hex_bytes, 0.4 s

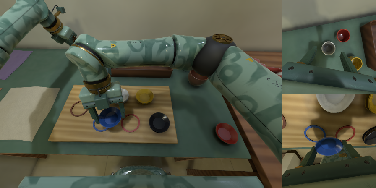R -106 357 145, 7 94 -34, 97 1 24, 77. L -342 341 536, 16 93 34, 90 0 -43, 72. Base. Head 0 56. Camera 438, 0 83 56, 100 0 0

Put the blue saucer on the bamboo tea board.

85C70180A7E780C7CA55680080080080080080058D800800800800800
